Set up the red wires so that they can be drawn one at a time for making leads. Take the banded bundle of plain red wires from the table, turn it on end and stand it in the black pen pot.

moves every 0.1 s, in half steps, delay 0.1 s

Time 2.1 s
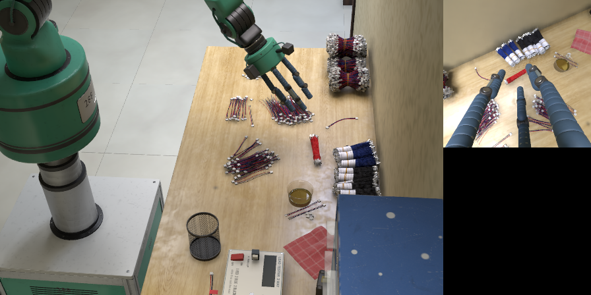C540 R542773611556577471504462408054e435607639

R531536550490512510500
R529540546488514512500
R527542538484518514500
R526546534482520518500
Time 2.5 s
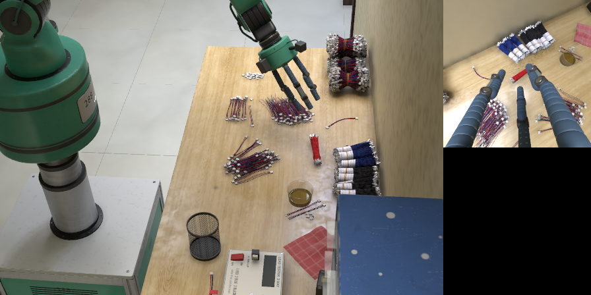C540 R548780619547579460499455411054e444612647

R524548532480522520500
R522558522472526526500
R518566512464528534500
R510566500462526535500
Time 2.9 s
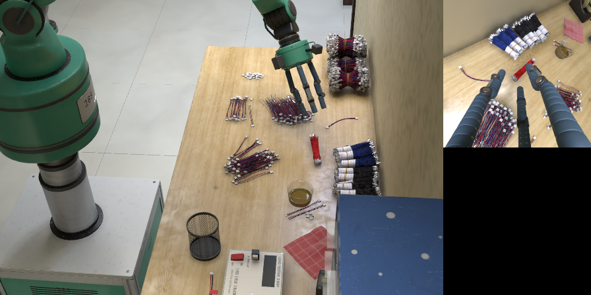C540 R553793625522575437494437423054e463634662

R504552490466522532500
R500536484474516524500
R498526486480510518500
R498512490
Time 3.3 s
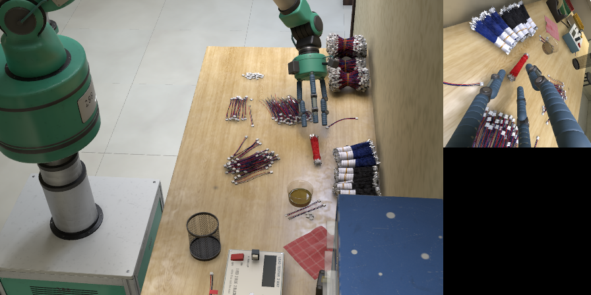C540 R553802622500563422499422437054e474656667

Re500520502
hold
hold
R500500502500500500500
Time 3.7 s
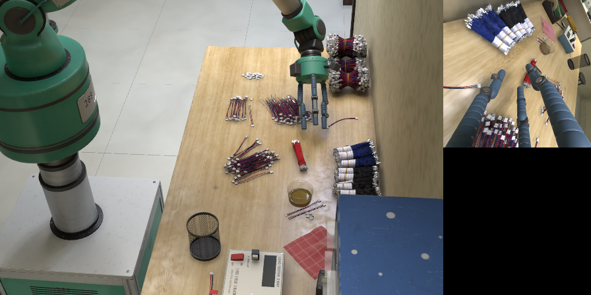C540 R553802622499562421499421438054e474658667

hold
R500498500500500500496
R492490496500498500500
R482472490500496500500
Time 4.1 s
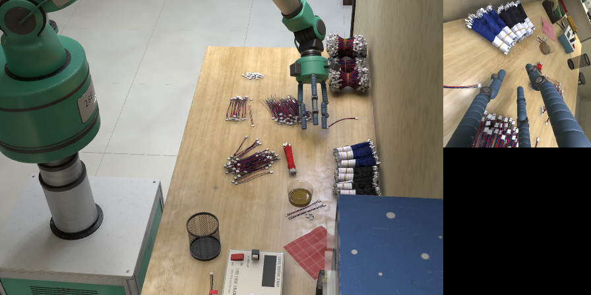C540 R553802622499562421499421438054e474657667

R464466484500494500500
R448474475500494500500
R438496471500496500500
R442512471500496500500
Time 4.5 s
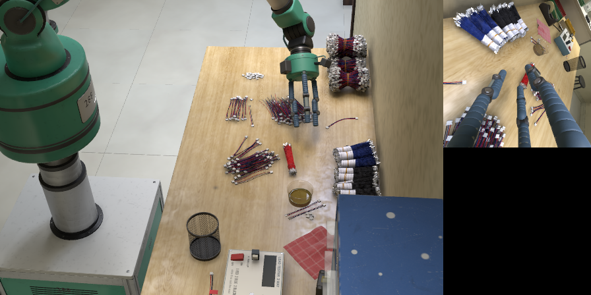C540 R543797618503562422502421438050e469647665

R458524477498496502500
R474530488
R488524496500500500500
R494512498
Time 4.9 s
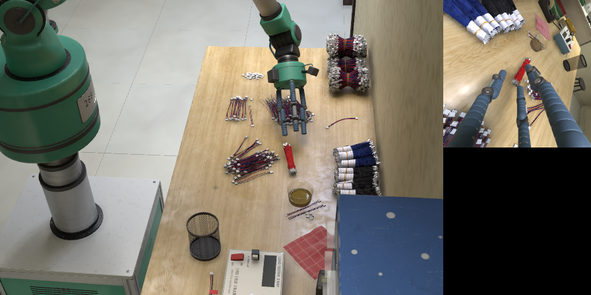C540 R537803614504561421503421439050e469647664

hold
hold
R498498500
R488490494500498500500
R476484490500496500500
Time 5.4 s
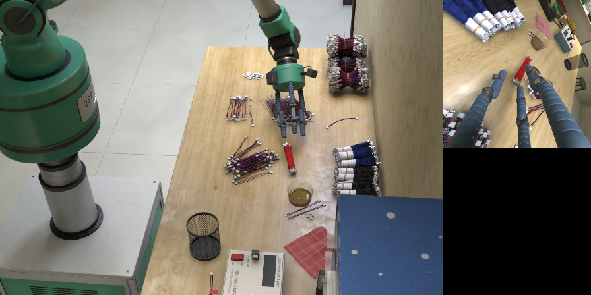C540 R537803614505562421503421438050e469646663

R470492488500494500500
R476504490
R486510494
hold
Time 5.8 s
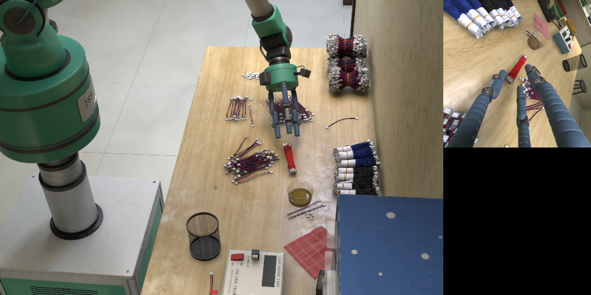C540 R532802612507562422505421439050e467644662

R500500500
hold
R500504498500500500495
R500522488
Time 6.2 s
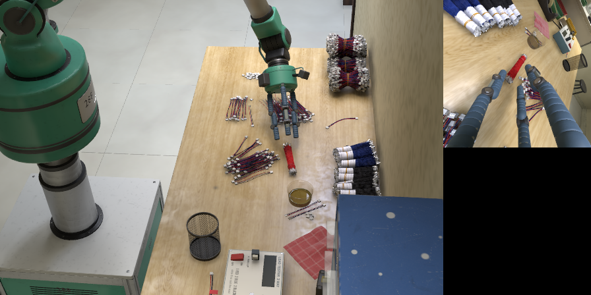C540 R532803612507562421505421439050e467644662

R502544476500500500490
R502546476
R502532486
R500512494500500500500
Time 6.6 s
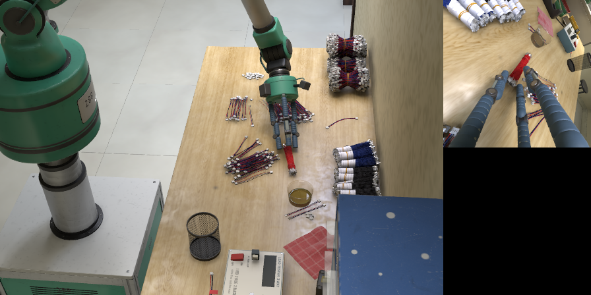C540 R532810608507561421505421439040e471650660

R500506498500500500460
hold
R500502500
hold
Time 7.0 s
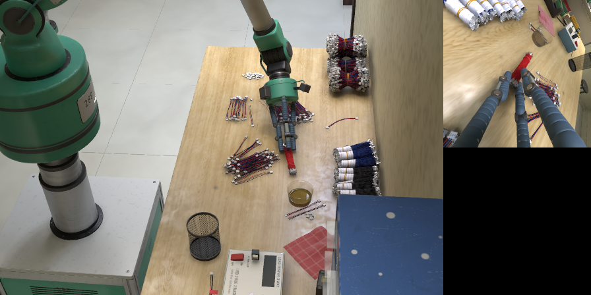C540 R532811607506561421505421439026e471651660

hold
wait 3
R498480502500496506500
R496456506502488512500
R492430502502476526500
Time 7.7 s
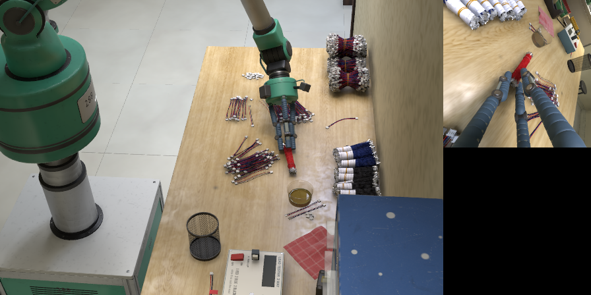C540 R532807608507562422510422439026e469647660

R486422494503466542500
R478416478503456556500
R468410466503452562500
R459410447503452564500
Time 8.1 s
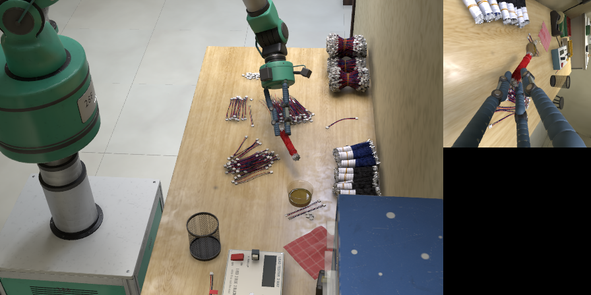C540 R527791604507566426553434447026e460630655

R453416435505452564500
R447424421507454562500
R445430415507456560500
R441438409507458556500
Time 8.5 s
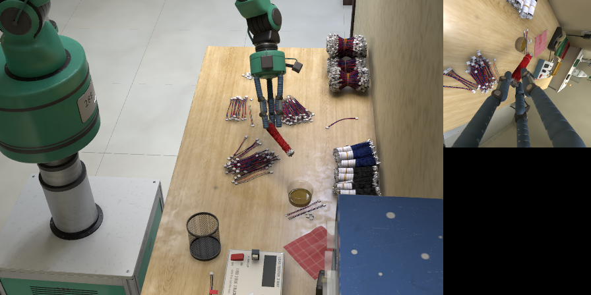C540 R517775589501572431589468469026e447614643

R441444403509458554500
R437450397511458552500
R437456395511458552500
R437460393511458548500
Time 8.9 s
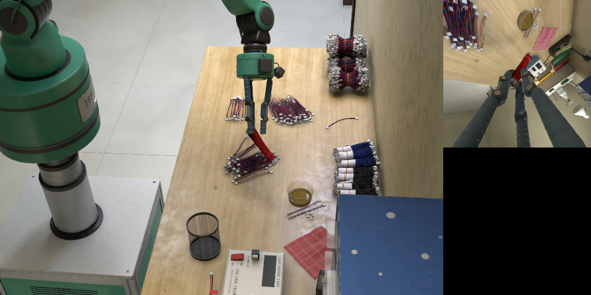C540 R506766572495576435600501494026e439606633

R435466393513460548500
R435474391515458546500
R435478391517456546500
R435484391517452544500
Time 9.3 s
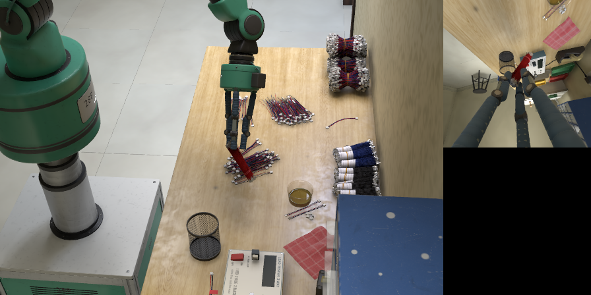C540 R491759547487581442589535529026e427599617

R435490391519448544500
R439498397521446542500
R443502405521444540500
R453508421520448534500
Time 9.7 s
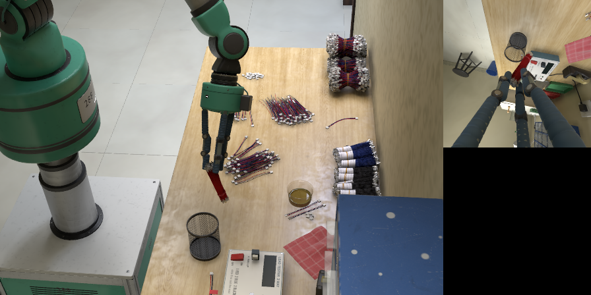C540 R479758526483585450559550564026e420598605

R463512438516454528500
R473514456512468520500
R480512470506480514500
R490506484
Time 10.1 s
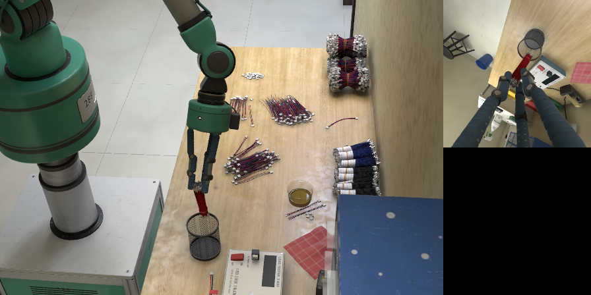C540 R473761516482587454535550580026e418600599

R496500496500498502500
R500498500
hold
R500500500
hold
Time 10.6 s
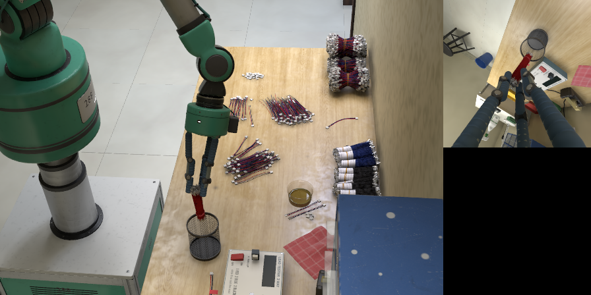C540 R472761515481587453532550580026e418600597

hold
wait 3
R500524500
R500550500
R500576500
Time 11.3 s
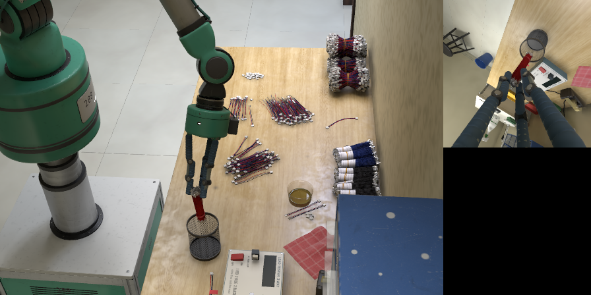C540 R472766515481587454532550580026e420603595

R500580500
R500580500
R500574500
R500558502
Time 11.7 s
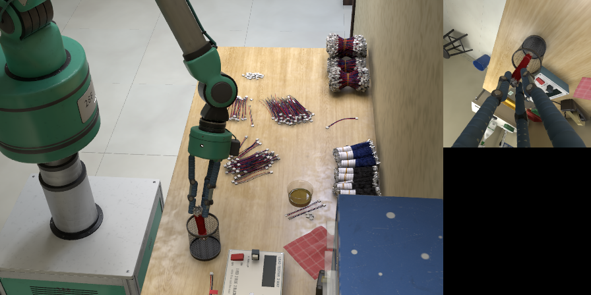C540 R472783514481587454532550580026e428612590

R500544502
R498530500
R500518500
R500506500
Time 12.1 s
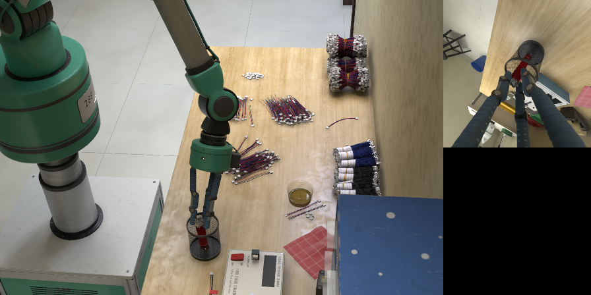C540 R472790514481587453532550580026e431617587

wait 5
R500500500500500500510
R500500500500500500508
hold
hold
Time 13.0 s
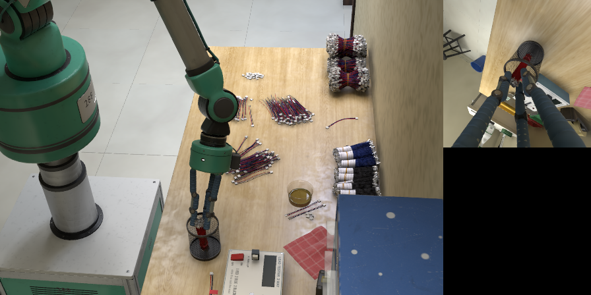C540 R472790515481587453532550580026e432617587

hold
hold
R500494502
R502478508
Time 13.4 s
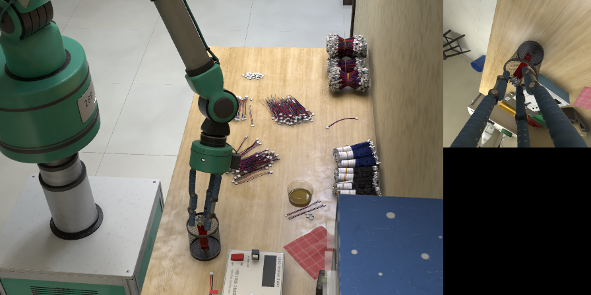C540 R472790515481587453532550580034e431617588

R506456518500500500504
R510428526
R514410530500500500536
R516394532
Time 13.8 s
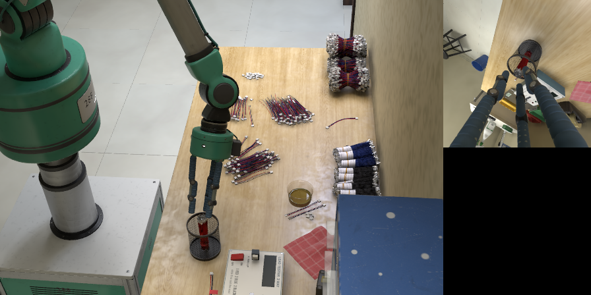C540 R474777519482586453532550580056e426608594

R514396534502500500535
R510414528
R506438520
R504472510
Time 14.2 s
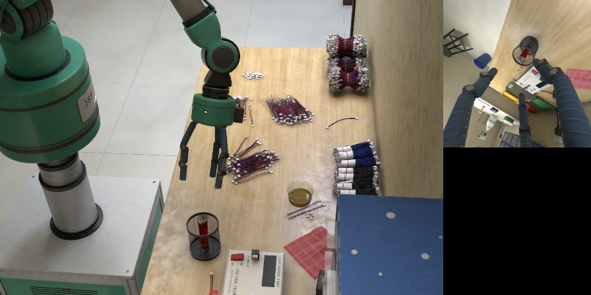C540 R476760525483587453532550581091e420599602

R502490502
hold
hold
hold
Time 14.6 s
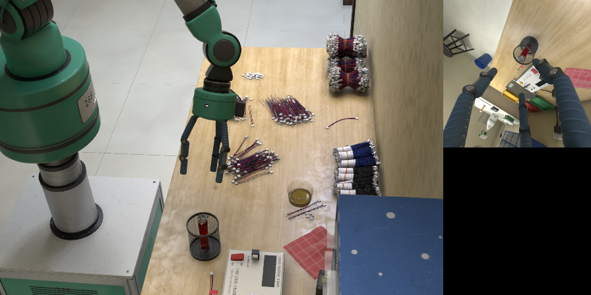C540 R476758525482587454532550581090e418598604

hold
hold
hold
hold
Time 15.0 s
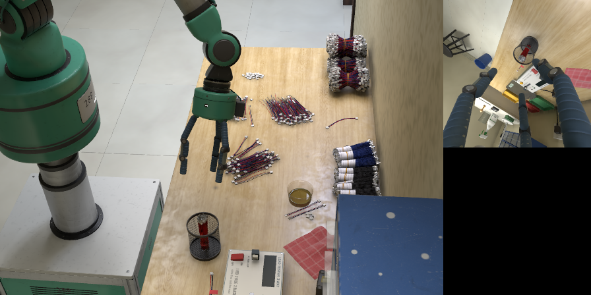C540 R476758525482587454532550581090e418598603

hold
hold
hold
hold
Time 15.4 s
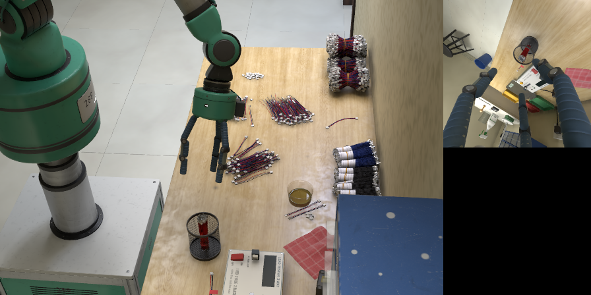C540 R476758525482587454532550581090e418598603

done
